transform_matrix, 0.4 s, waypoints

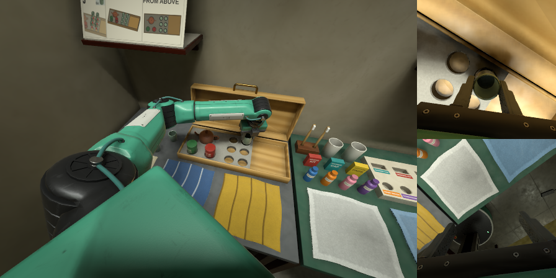R 512 -301 305, 0 0 -100, 0 -100 0, 110. L 652 292 67, 16 18 -97, 75 -66 0, 42. Base. Head 43 46. Camera 112 55 629, 51 47 -72, 68 -73 0
right matrix: 1.000 0.000 -0.002 0.512 0.000 -1.000 0.000 -0.301 -0.002 0.000 -1.000 0.305; gripper: 0.110
left matrix: 0.644 0.749 0.156 0.652 0.727 -0.662 0.180 0.292 0.238 -0.002 -0.971 0.067; gripper: 0.042
base: 0.000 0.000 0.000
head: 0.749 0.801

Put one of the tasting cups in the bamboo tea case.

left matrix: 0.644 0.749 0.157 0.650 0.727 -0.663 0.180 0.292 0.238 -0.002 -0.971 0.048; gripper: 0.040
